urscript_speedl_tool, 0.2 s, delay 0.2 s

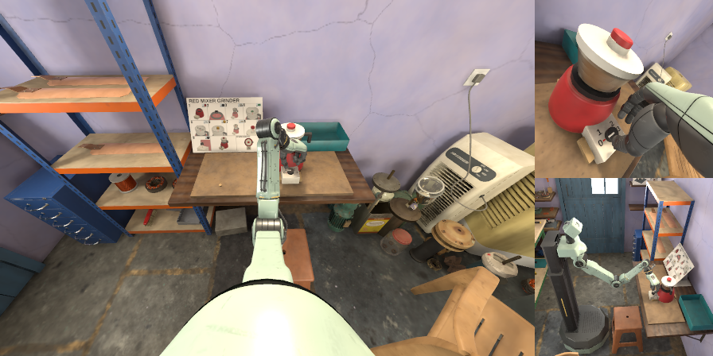R 111 541 618, 4 100 3, 87 -5 50, 36, tips 19 28 149, 30 83 150, 8 84 150, -13 48 80. Base. Head 0 46. Camera 665, 0 72 69, 100 0 0

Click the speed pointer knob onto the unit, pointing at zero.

speedl(in_tool([0.036, -0.122, -0.029, 0.02, 0.01, -0.52]), a=5)
rq_move(146)
set_thumb([0.000, -0.031, 0.000])
set_index([0.000, 0.036, 0.000])
set_middle([0.000, 0.031, 0.000])
set_ring([0.000, 0.000, 0.000])
set_base([0.000, 0.000, 0.00])
set_head([0.00, 0.00])
